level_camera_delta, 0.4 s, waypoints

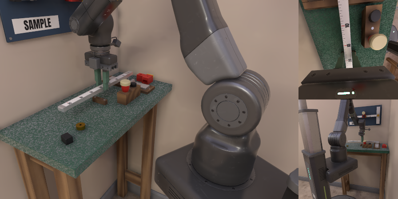R -158 327 746, 0 100 -1, 89 0 -46, 21. Base. Camera 1241, 2 45 89, 100 -5 0

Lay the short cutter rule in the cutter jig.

R499513500500500500479 B500500500
